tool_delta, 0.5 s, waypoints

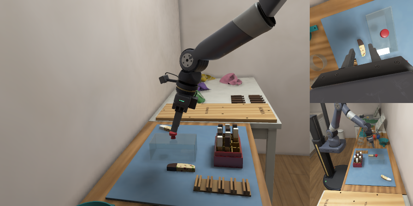R 45 297 753, -30 95 7, 23 0 97, 42. Base. Camera 463, -2 27 96, 100 8 0

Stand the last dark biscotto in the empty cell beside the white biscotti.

R485487611499464500500 B500500500
